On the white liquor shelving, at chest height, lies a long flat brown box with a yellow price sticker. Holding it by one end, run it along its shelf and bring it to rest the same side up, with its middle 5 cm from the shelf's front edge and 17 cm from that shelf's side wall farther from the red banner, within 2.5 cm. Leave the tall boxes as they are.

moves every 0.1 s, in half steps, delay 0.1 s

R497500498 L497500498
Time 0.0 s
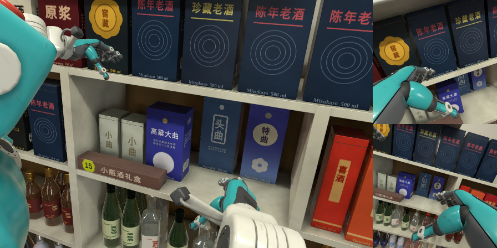C521 R511556335459567562555464575064t510492581i514569582m503570583r492570580l481569568e499571259 L461524406572567517486539409063t510508581i514430582m503430583r492430580l481431568e395542399

Lt500501500i500498500
Lt500505498i500493497m500496498r500498499
R498498496 Lt500511494i500488493m500490494r500493496l500496498
Lt499514491i500483488m500488492r500487492l499492494
Lt500512490i500489491m500488492r500487491l498488490
Li500492493m500491494l498489489
Li500495495m500494496r500494495
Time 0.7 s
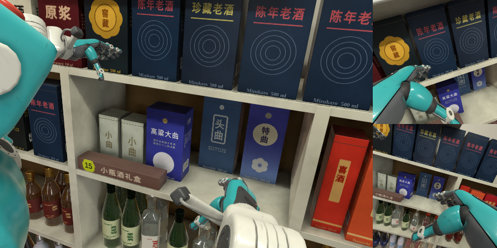C521 R511555334459567562555464575064t510492581i514569582m503570583r492570580l481569568e499571259 L461524406573567517486539409063t510523572i514415574m503416574r492416572l480422560e395542399

Lt500501499l500496495
Li500497496m500499499l500498497
hold
hold
hold
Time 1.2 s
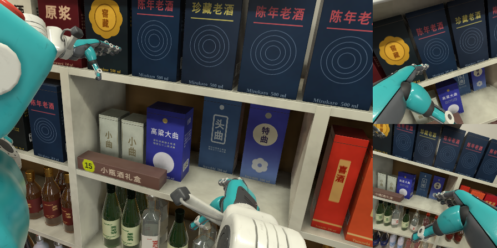C521 R511555334459567562555464575064t510492581i514569582m503570583r492570580l481569568e499571259 L461524406573567517486539409063t510525570i514413572m503412571r492412568l480417554e395542399

hold
L499520502498502506500t500495505i500513508m500512509r500512509l502509510
L502544508498504513500t500489508
L502568518498506520500m500509506r500510507l501508508
L502582526497506525500t500494504i501502500m500501500e580610536
L500588532496506524500t500496502i500504501m500503500e557606512
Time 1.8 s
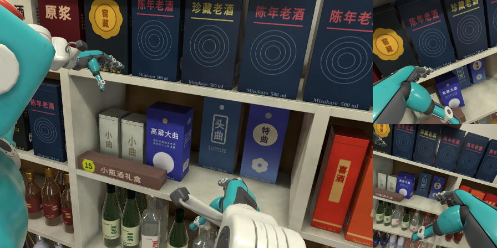C521 R511555334459567562555464575064t510492581i514569582m503570583r492570580l481569568e500571259 L462535409565574514479536409063t510515577i513427581m503423579r492424577l481426564e407559406

L491588538497504522500t500507496i500498498m500502501e518594491
L479584544498502520500t500502499e490580479
L474578548499502519500t500499500e475564473
L471572553500502517500t500496502e472552471
L470570557501500516500t502497501e477546470
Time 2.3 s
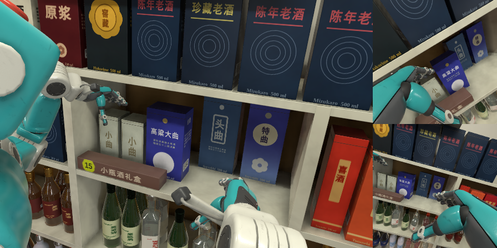C521 R510555334459567562555464575064t510492581i514569582m503570583r492570580l481569568e499571259 L458558422550586510469528409063t510515577i513428581m503425580r492424577l481426564e406580400

L471568560503498514500t500499501
L469568559505498513500
L463566557506498512500
L459564557506498512500
L455564554508496510500
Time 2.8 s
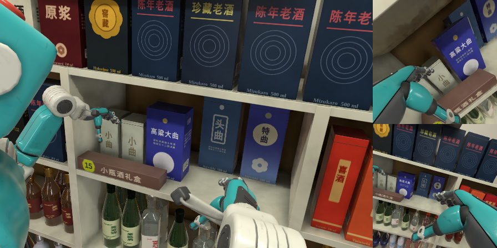C521 R511555335459567562555464575064t510492581i514569582m503570583r492570580l481569568e499571259 L449578438539591513467527410063t510513579i513427581m503425580r492424577l481426564e402590392

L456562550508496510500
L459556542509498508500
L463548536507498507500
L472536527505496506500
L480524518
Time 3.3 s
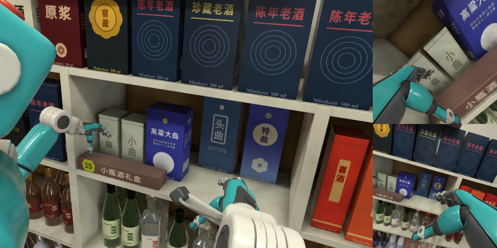C521 R511555335459567562555464575064t510492581i514569582m503570583r492570580l481569568e499571259 L438593451531593520467530411063t510513579i513427581m503425580r492424577l481426564e400594388

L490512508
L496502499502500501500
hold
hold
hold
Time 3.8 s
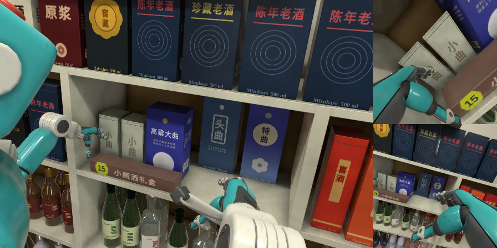C521 R511555335459567562555464575064t510492581i514569582m503570583r492570580l481569568e499571259 L437596453530593522467531411063t510513579i513427581m503425580r492424577l481426564e400594388

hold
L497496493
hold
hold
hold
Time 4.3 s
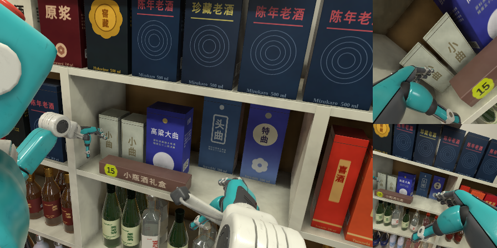C521 R511555335459567562555464575064t510492581i514569582m503570583r492570580l481569568e499571259 L437595453530593522467531411063t510513579i513427581m503425580r492424577l481426564e400594387

L513502495t500498501i501500500m500502501r500502501l500502501
L532506493
L543508493t500498501
L551508494i500499499
L552512492
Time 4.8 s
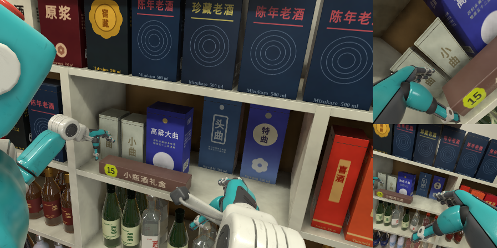C521 R511555335459567562555464575064t510492581i514569582m503570583r492570580l481569568e499571259 L446597452530593522467531411063t510511580i514429581m503427581r492426578l481429565e403595389

L547518491
L536530493498500499500
L523542494
L509540497
L501534498
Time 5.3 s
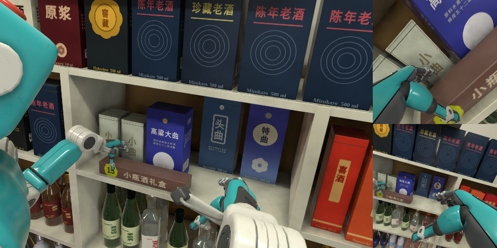C521 R511555335459567562555464575064t510492581i514569582m503570583r492570580l481569568e499571259 L455606451530593521467531411063t510511580i514430582m503427581r492426578l481429565e408597387

L498526496500498500500
L498518496
hold
hold
Li500497498
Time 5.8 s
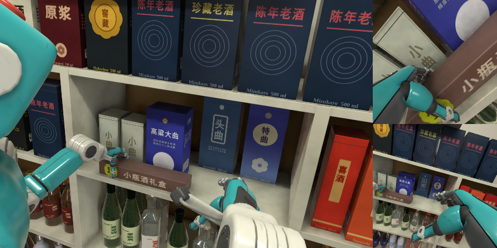C521 R511555335459567562555464575064t510492581i514569582m503570583r492570580l481569568e499571259 L455610451530593521468531410063t510511580i514429582m503427581r492426578l481429565e408599386

Lt500495502i500501500m500505502r500505502l501504503
hold
Lt500495501
L498500496t500496501m500506500r500506500l500503502
Lr500505500l500503502
Lt500500501m500505500r500505500l500503502
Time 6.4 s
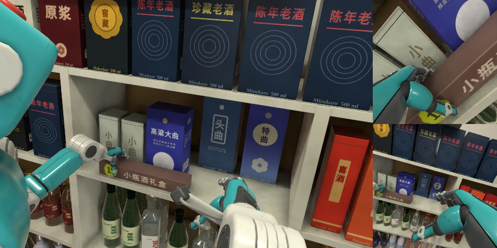C521 R511555335459567562555464575064t510492581i514569582m503570583r492570580l481569568e499571259 L455610451530593521468531410062t510505582i514430582m503436583r492435580l482434569e408599386

Lm500505500r500505500l499500500
Lt500495500m500505500r500505500
Lt500496500m500505500r500505500
Lt500494501i500504501m500502500r500501500l500497498
Lt501476502i500513503m500507500r500503500l500498499
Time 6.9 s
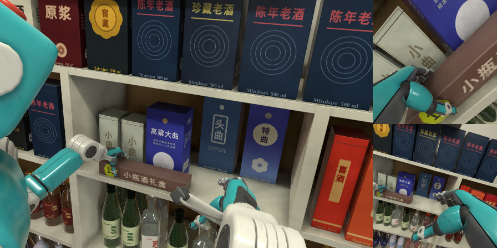C521 R511555335459567562555464575064t510492581i514569582m503570583r492570580l481569568e499571259 L455610451530593521468531410059t510504582i514431582m503439583r492439580l481433568e408599386

Lt502459496i499521503m500511499r500506500
Lt503454491i499524502m500513498r500507500
Ll500502501
Lr501507500
Lm501514498
Ll500499500
L503502495
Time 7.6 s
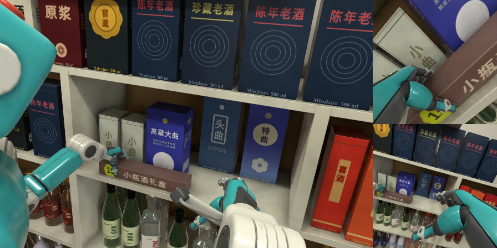C521 R511555334459567562555464575064t510492581i514569582m503570583r492570580l481569568e499571259 L455610451530593521468531410055t510502583i514433583m503440583r492439580l481433568e408599386

L511502491
L524502483l500502501
L541502472
L557500466500502500500l500503501
L568500462t502455490l500503501
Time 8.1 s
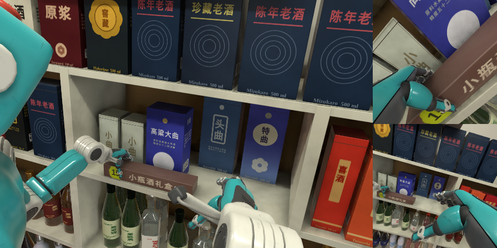C521 R510555335459567562555464575064t510492581i514569582m503570583r492570580l481569568e499571259 L463610447530593521468531410055t510502583i514434583m502440583r492440580l482435570e413601385

L573500458
L573500458l500503501
L573500461
L572500462
L571498464i500520501m501512497l499502501
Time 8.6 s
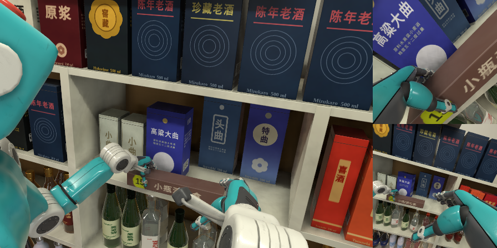C521 R511555334459567562555464575064t510492581i514569582m503570583r492570580l481569568e499571259 L483610437530593521467530410055t511503583i513435583m502441583r492441580l482437571e427603383

L573500465
L576502470
L579502470t500454490l500501500
L573502475
L563502483
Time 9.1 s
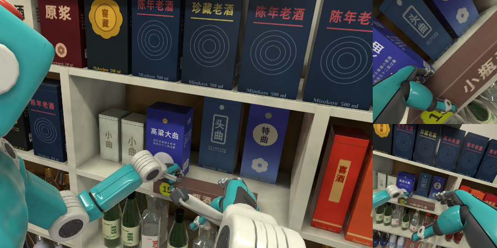C521 R511555334459567562555464575064t510492581i514569582m503570583r492570580l481569568e499571259 L503610429530593521467531411054t511503583i514435583m502441583r492441580l482437570e443600379

L551500494500498500500
L542500502
L535502509
L527504514
L519504515500498500500t501453490i500518501r501506500l499501501
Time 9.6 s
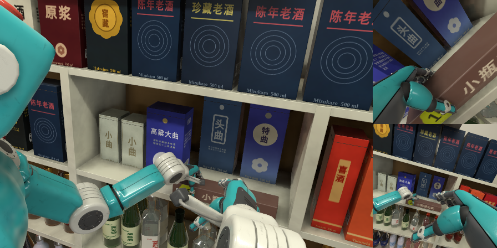C521 R511555334459567562555463575064t510492581i514569582m503570583r492570580l481569568e499571259 L514610430530593522468531410055t509503582i514435584m503441583r492441580l482437570e451595379

L510504514
L504504512
Lt503453490l499500500
hold
hold
hold
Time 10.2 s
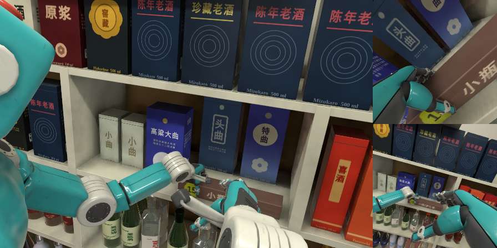C521 R511555334459567562555464575064t510492581i514569582m503570583r492570580l481569568e500571259 L517610432530593522469531410055t508503582i515435584m503441583r492440581l481435570e455591381

L496500502500500500500
hold
L496500502t505453490i498518501m500512498r500506500l499500500
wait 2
L494498498
Ll501500500
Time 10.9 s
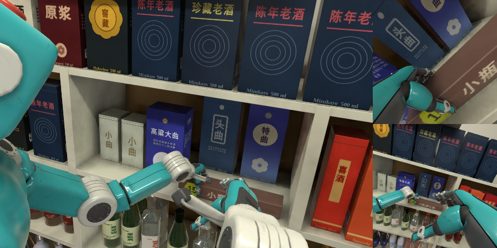C521 R511555334459567562555464575064t510492581i514569582m503570583r492570580l481569568e499571259 L517609432530593522468531410055t509502582i514435583m502441583r492440581l480435570e454591380

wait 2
Lt505461495i499514502m501510498r500505500l500501501
Lt502485501i500505501m500504499r500502500
Lt500501500i500499500m500499500r500499500l500499500
Lt500503499i500496499m500497500r500497500l500498499
Lt500504499i500494498m500495500r500495500l500497498
